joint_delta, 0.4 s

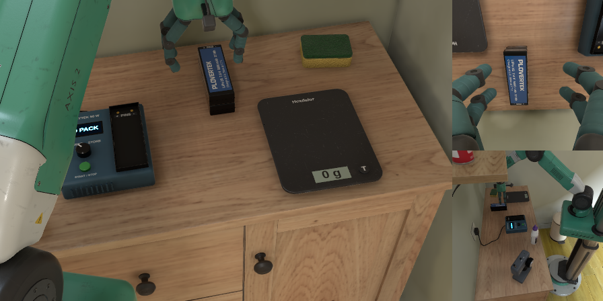R joints 9 49 80 0 51 -119, 630 -94 128, 0 0 -100, -34 94 0, 90, tips 18 -53 146, 18 53 146, -18 52 146, -18 -53 147. Torso joints 821. Camera -159 -265 805, 65 11 -75, 16 -99 -1

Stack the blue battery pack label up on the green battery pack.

R501427608500468499501t500500500i500500500m500500500r500500500
